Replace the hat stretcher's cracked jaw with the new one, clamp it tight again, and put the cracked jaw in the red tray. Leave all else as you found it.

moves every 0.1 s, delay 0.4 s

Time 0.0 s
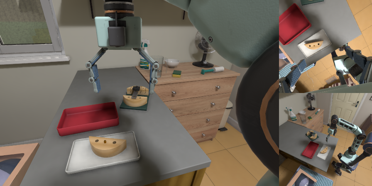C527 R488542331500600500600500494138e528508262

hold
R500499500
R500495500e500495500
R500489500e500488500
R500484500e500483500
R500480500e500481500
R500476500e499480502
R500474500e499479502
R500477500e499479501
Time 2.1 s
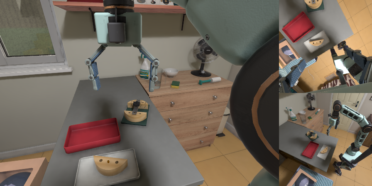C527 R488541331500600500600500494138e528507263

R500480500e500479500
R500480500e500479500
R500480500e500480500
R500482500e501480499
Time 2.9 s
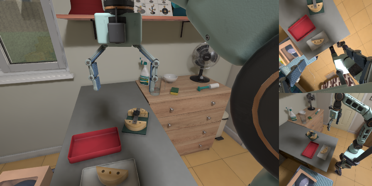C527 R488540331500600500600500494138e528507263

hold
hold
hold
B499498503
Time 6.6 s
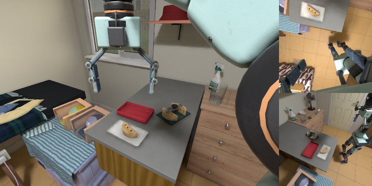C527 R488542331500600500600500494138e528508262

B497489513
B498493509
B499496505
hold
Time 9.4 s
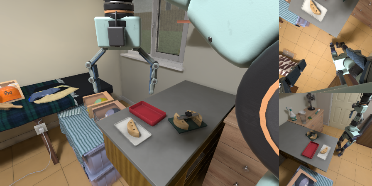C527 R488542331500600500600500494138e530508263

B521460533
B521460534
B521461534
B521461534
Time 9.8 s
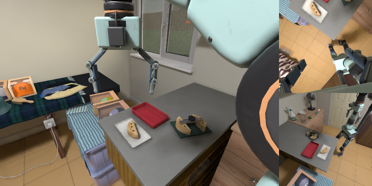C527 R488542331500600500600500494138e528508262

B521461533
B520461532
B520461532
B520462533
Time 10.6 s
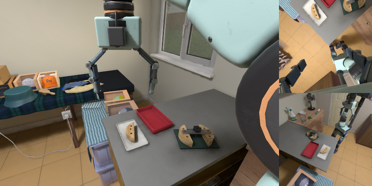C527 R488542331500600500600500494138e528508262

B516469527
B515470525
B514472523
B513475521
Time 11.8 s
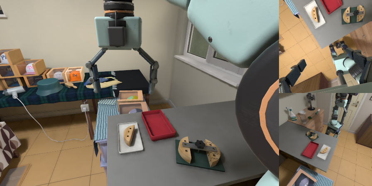C527 R488542331500600500600500494138e529508262

B502496503
hold
hold
hold
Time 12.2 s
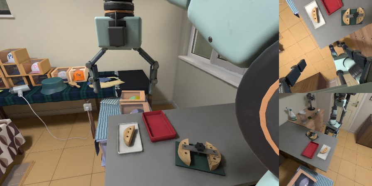C527 R488542331500600500600500494138e528508262

hold
R507505503500506500460
R515512506500514500460
R529523512500527500460
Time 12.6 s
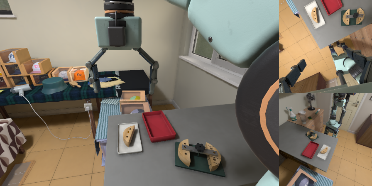C527 R488542331500600500600500494138e528508262

R541533516500538500460
R551541520500545500460
R554544522500549500460
R555546522500551500464
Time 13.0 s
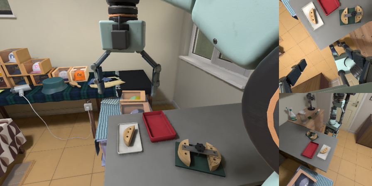C527 R492546333500600500598500480127e530508260

R555546522501551499500
R555545522501550499500
R555545522501550499500
R554545522501550499500
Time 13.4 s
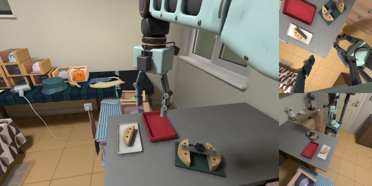C527 R517566343499600499555500416063e533508258

R554546522500550499500
R554545523500550499500
R554545523501549499500
R552546522501548499500
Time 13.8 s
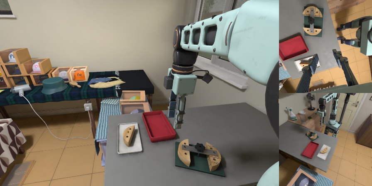C527 R541586352500600500482500402056e534509265

R549546520501545499500
R536541516501533499500
R524535511501522499500
R511523506501510499500
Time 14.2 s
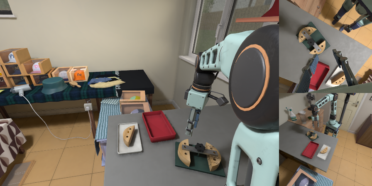C527 R561604360499600499426499433056e536513282

R503513502501503499500
R499506500
hold
hold
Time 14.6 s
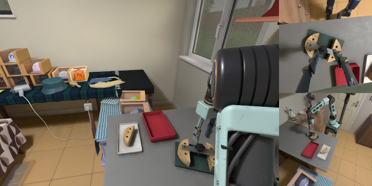C527 R575620366499600499404499472056e538519294

hold
R502505502
R504512503
R504523503
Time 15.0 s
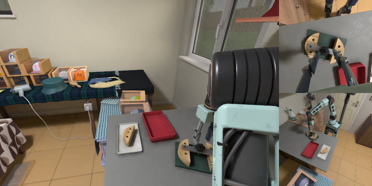C527 R575623366500600500404500473056e538519294

R502529501
R500529500
R500522500
R500513500
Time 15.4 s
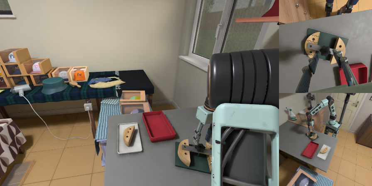C527 R576628367500600500404500472056e538520297

hold
hold
R500500500500499500460
R500500500500499500460
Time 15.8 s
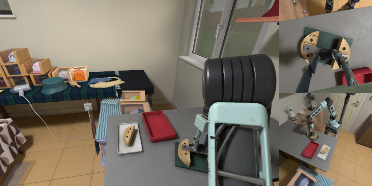C527 R577638367500600500404500472056e539523301

R500500500500500500460
R500499500501500500460
R500499500501500499490
R500499500500500499490
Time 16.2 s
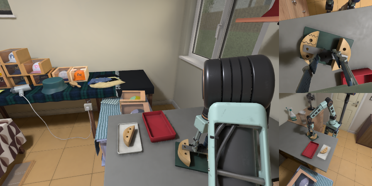C527 R576638367500600500404500472043e539523301

R500500500500500500490
hold
hold
hold
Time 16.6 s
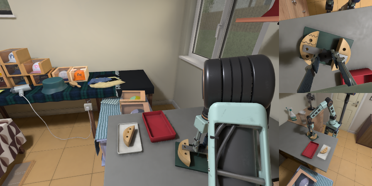C527 R576638367500600500404500472042e539523301

hold
R500500500501494499500
R500501500500485499500
R501502500500472499500
R501502500500461499500
R501502500500451500500
R501502500500444500500
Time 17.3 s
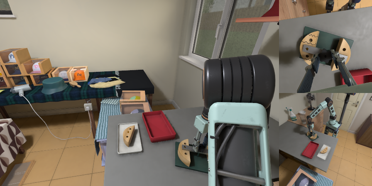C527 R576638367500600500406500466042e540523301

R501501500500442500500
R501501500500441500500
R501501500500442500500
R501500500500441500500
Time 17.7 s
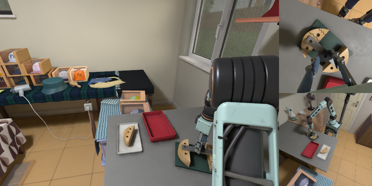C527 R576638367500600500452500412042e544522300

R501500500500441500500
R501500500500441500500
R501500500500442500500
R501500500500441500500
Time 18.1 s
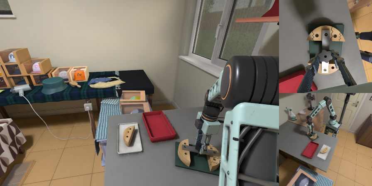C527 R576638367500600500526500403042e549522297

R501500500500442500500
R501500500500442500500
R501500499500443500500
R501501499500442499500
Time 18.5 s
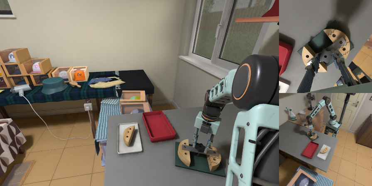C527 R576638367500600500595500468042e554522295

R501501499500441499500
R501501499499441499500
R501501499499442499500
R501501499500441499500
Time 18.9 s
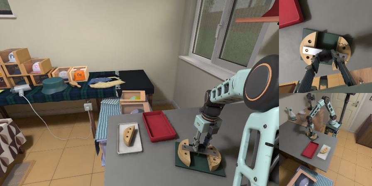C527 R576638367500600500586500551042e559522293

R501501499499441499500
R501501499499442499500e517505496
R501501499500441499500
R501501499500442499500
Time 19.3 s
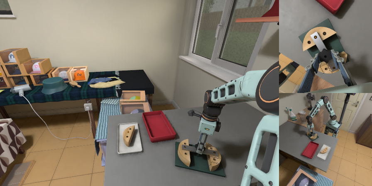C527 R576637367500600500515500599042e564523292

R501501499499442499500
R501502499499443499500
R501502499500451499500
R501502499500464499500e514507497
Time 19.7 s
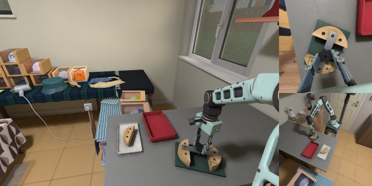C527 R576637367499600500444499583042e571525290

R501502499500479499500
hold
hold
hold
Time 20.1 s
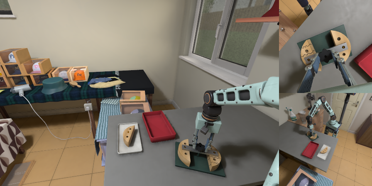C527 R576637367500600500401499515042e578528288

R501502499500500499518
hold
hold
hold
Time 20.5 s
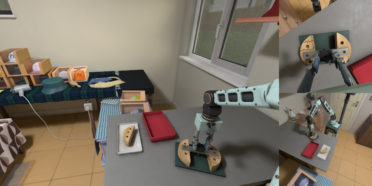C527 R576637367499600500400499508042e579529288

R499500500500501500500
hold
R500500500500514500500
R500499500500537500500
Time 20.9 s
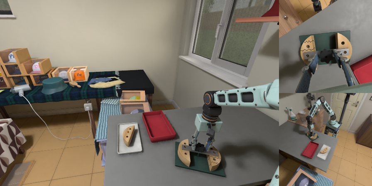C527 R577638367500600500400500508060e579529288

R500499501500554500500
R499499501500560500500
R500499501500560499500
R500499500500559499500
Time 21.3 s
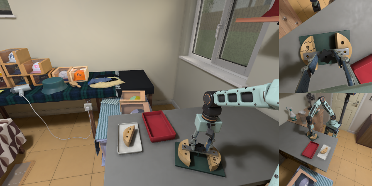C527 R576638367500600500403500524060e577527288

R499499501501561500500
R499500500501561500500
R500500500500560500500
R500500500500559500500
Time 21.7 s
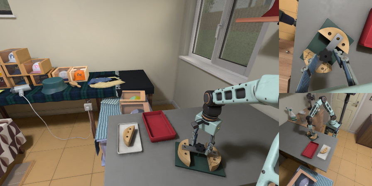C527 R577637367500600500466500594060e569524291

R500500500500560500500
R500500500500560500500
R500500500500559500500
R500500500500559500500
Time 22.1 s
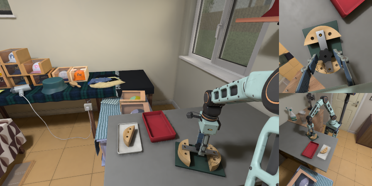C527 R576637367500600500543500590060e562523293

R500500500500560500500
R500500500500560500500
R500500500500560500500e491499503
R500500500500560500500
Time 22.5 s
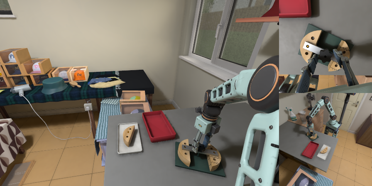C527 R576637367500600500599500512060e556522294

R500500500500561500500
R500500500500560499500
R500500500500559499500
R500500500501560500500
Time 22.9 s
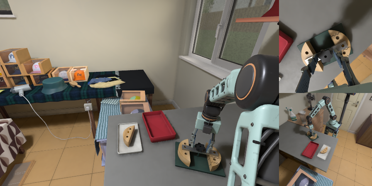C527 R576638367500600500578500438060e552522296

R500500500501560500500
R500500500500560500500
R500500500500560500500
R500501500500560500500
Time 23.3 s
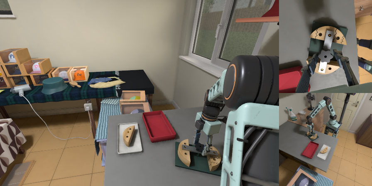C527 R576638367500600500500500400060e546522298

R500501499500560500500
R500500500501560500500
R500500500501547500460
R500500500500522500460
